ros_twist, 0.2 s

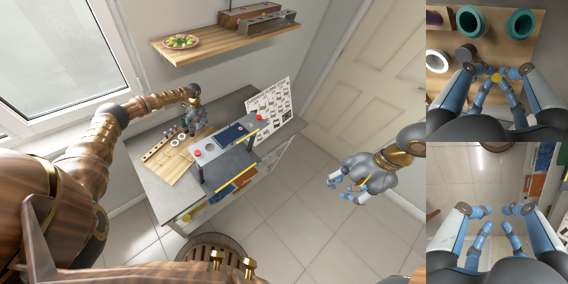R 426 -410 249, 0 0 -100, 100 2 0, 38, tips 0 -29 179, 28 0 179, 0 29 178, -28 0 179. L 801 268 35, 0 0 -100, 91 41 0, 18, tips 0 19 176, 21 2 176, 3 -19 176, -18 -2 175. Base. Camera 110 14 808, 60 13 -79, 21 -98 0

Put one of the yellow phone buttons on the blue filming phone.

right_twist: {linear: {x: 0.000, y: 0.000, z: 0.000}, angular: {x: 0.00, y: 0.00, z: 0.00}}
right_gripper: {position: 0.038}
right_thumb: {thumb_x: 0.000, thumb_y: 0.000, thumb_z: 0.000}
right_index: {index_x: 0.000, index_y: 0.000, index_z: 0.000}
right_middle: {middle_x: 0.000, middle_y: 0.000, middle_z: 0.000}
right_ring: {ring_x: 0.000, ring_y: 0.000, ring_z: 0.000}
left_twist: {linear: {x: 0.000, y: 0.001, z: 0.060}, angular: {x: 0.00, y: 0.00, z: 0.00}}
left_gripper: {position: 0.004}
left_thumb: {thumb_x: 0.000, thumb_y: 0.000, thumb_z: 0.000}
left_index: {index_x: -0.003, index_y: -0.008, index_z: -0.004}
left_middle: {middle_x: -0.011, middle_y: 0.001, middle_z: 0.000}
left_ring: {ring_x: -0.006, ring_y: 0.001, ring_z: 0.004}
cmd_vel: {linear: {x: 0.000, y: 0.000}, angular: {z: 0.00}}
